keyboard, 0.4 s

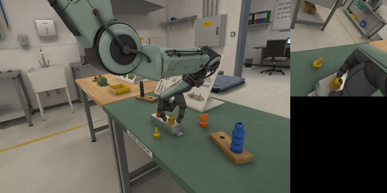R 85 304 586, 1 100 1, -91 0 41, 21, tips 19 28 149, 20 85 150, 8 52 89, -13 48 80. Camera 1200, -3 33 94, 100 8 0

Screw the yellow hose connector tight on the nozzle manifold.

> w1 q12 x1
